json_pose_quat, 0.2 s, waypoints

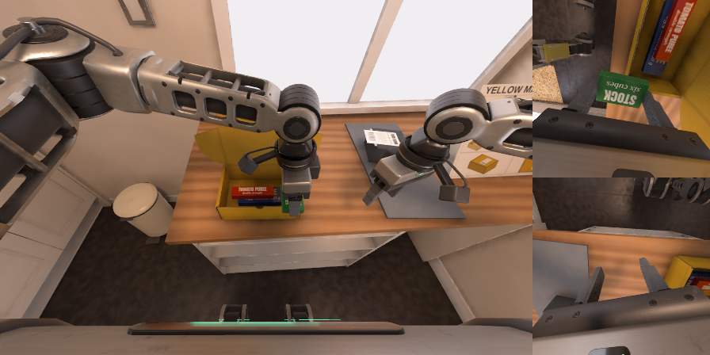R 340 -271 953, -1 0 -100, -34 94 0, 61. L 335 -61 962, 0 -9 -100, 100 -1 0, 73. Base. Head 0 52. Camera 115 0 1309, 62 0 -79, 0 -100 0
{"right": {"position": [0.340, -0.271, 0.953], "rotation": [0.004, 0.172, -0.985, 0.001], "gripper": 0.061}, "left": {"position": [0.335, -0.061, 0.962], "rotation": [0.030, 0.712, 0.701, -0.032], "gripper": 0.073}, "base": [0.000, 0.000, 0.000], "head": [-0.001, 0.907]}

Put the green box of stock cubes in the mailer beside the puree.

{"left": {"position": [0.360, -0.057, 0.950], "rotation": [0.030, 0.710, 0.703, -0.032], "gripper": 0.071}}
